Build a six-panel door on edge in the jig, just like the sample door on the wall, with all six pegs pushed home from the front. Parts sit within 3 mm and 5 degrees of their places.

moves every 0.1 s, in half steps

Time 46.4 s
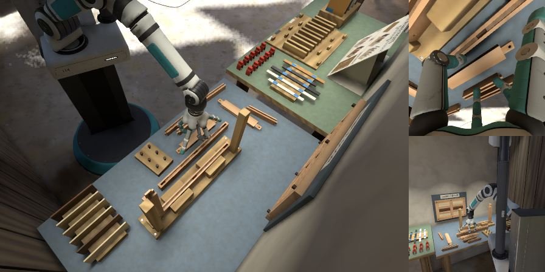C558 R500713389500600500427500568070t500457647i611464631m526535646r475535646l387464629e430587428

R485548513t500510500m494492500r506492500
R488546508t500511500m493491500r507491500
R491540504t500511500m493491500r507491500
R496528501t500511500m493491500r507491500
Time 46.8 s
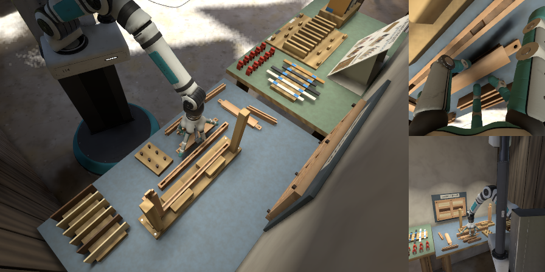C558 R498722391500600500427500568049t500468647i611464631m519527647r481526646l387464629e433591427

R496520501t500504499m498497499r502497499
Rt500506497i499500500m498496498r501496498l503501503
R498504501t500507496i499500501m499495497r501495497l505501504
Rt500511496i498500502m498492498r502492498l506502505
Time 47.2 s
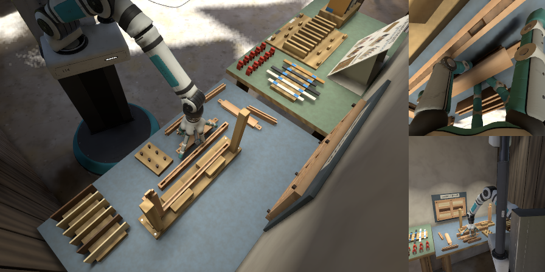C558 R498726391500600500427500568040t500472647i609465633m515524646r485524646l390464631e433592427

Rt500511496m498491498r502491498l505501504
Rt500512495i499500501m497490497r503490497l504501503
Rt500513494l504501503
R498492501t500514494i498501501m497489496r503489496l504501503
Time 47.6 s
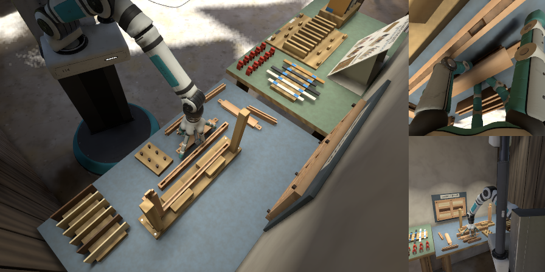C558 R498726391500600500427500568039t500472647i608465633m515523647r485523646l395466636e433592427

R498482501
R498466501t500516493i498501501m496488495r503488495l503501502
R497454499i495502504m496487495r504487495
R497452499t500517492r504486494l502501502
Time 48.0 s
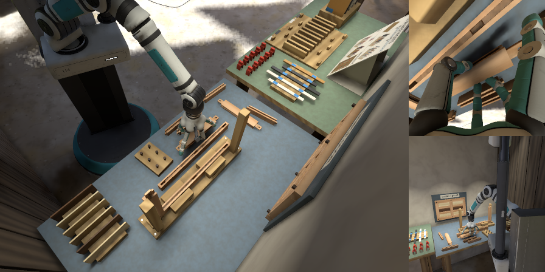C558 R498719391500600500427500568039t500472647i604466636m515523646r485523646l399467638e432589428

R498458501t500518491i495502504m496486494l502501502
R498474501t500519491i496501503m496485494r504485494l503501502
Rt500520490r505484493l501500500
Rt500521490m496484493
Rt500522489r505483492l502501501
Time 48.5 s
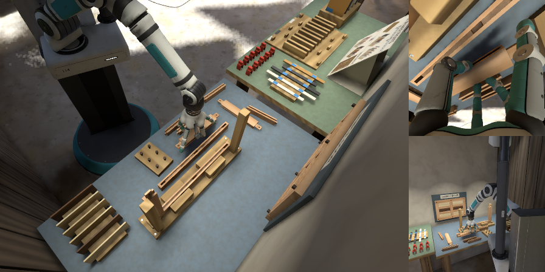C558 R498715391500600500427500568038t500472647i599468640m515522646r485522646l401467640e430586429

R498496501t500523488m495483492l503501502
R498490501i499500500m495482492r505482492l504502502
R498480501t500524487r506481491l503501502
R498464501t500525486i498501501m495481491l503501501
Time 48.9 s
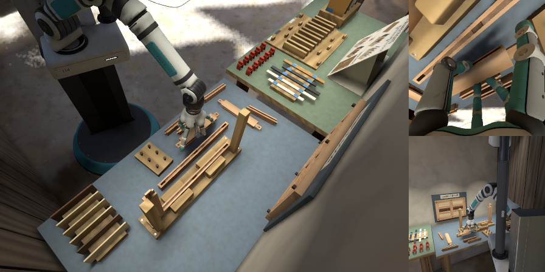C558 R498713391500600500427500568038t500472647i598468640m515522646r486522646l405469642e429585429

R498452501t500526486i496502502m495480491r506480490l502501501
R497444499t500527485i495502503m494480490l502501501
R496448501i495502503m494479490r506479489l502501501
R496460501t500528484i496501502m494478489r506478489
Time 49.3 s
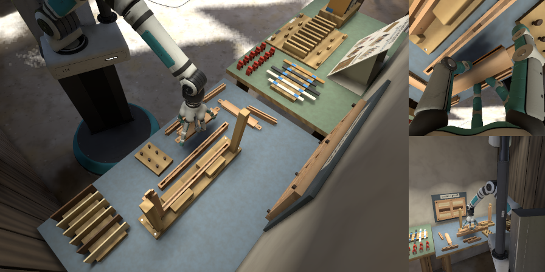C558 R498702391500600500427500568037t500472647i593470643m515522646r486522646l407470643e426580431

R498474501
R498486501t500529483i497501501m494477489r506477488l502501502
hold
hold
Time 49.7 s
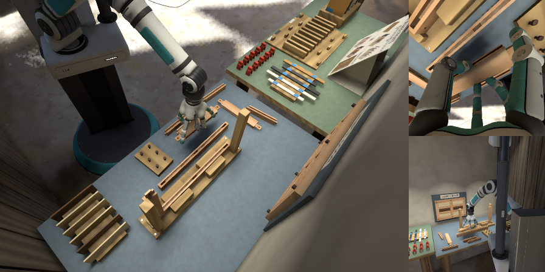C558 R498700391500600500427500568037t500472647i590471645m515522646r486522646l408470644e425579432

hold
B498505500
B495513500
B492523500
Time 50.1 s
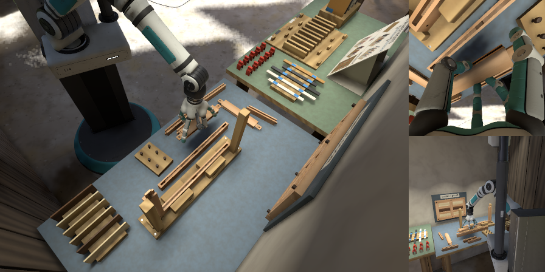C558 R499700393500600500427500568037t500472647i589471645m515521646r486522646l409471645e426579434

Rm495478489r505477488 B489531500
B487538500
B485544500
Rm496478490r504477489 B483548500
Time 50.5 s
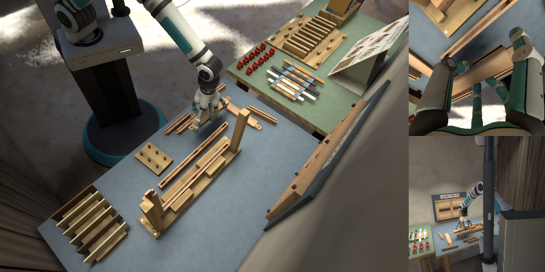C558 R513700407500600500427500568037t500472647i589471645m515521646r486522646l409471645e438579445

B483549500
B483548500
B484546500
B485542500
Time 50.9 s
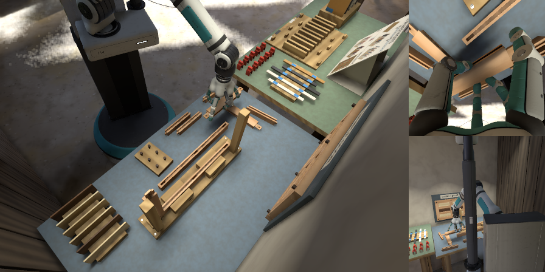C558 R526700420500600500427500568037t500472647i589471645m515521646r486522646l409471645e453579461

B487536500
Rm497478490r503476489 B490528500
B493519500
B497510500
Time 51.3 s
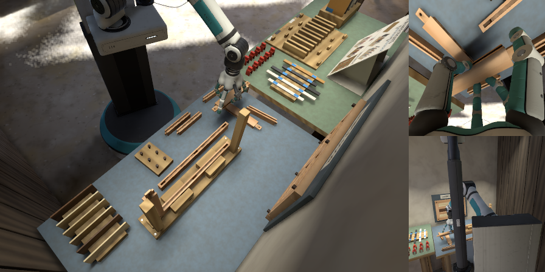C558 R536700430500600500427500568037t500472647i589471645m515521646r485521646l409471645e462579470

hold
hold
hold
Rm498478490r502476489
